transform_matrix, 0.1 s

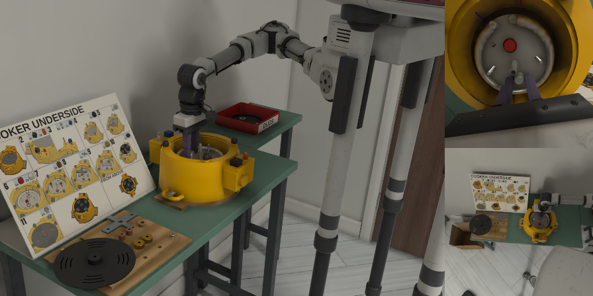R 554 257 866, 0 0 -100, -27 96 0, 26. Base. Camera -461 1044 1447, 68 -61 -41, -65 -76 4
matrix: -0.963 -0.271 0.000 0.554 -0.271 0.963 0.001 0.257 -0.001 0.001 -1.000 0.866; gripper: 0.026
base: 0.000 0.000 0.000

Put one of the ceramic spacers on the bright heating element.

matrix: -0.964 -0.267 0.000 0.554 -0.267 0.964 0.002 0.258 -0.001 0.001 -1.000 0.884
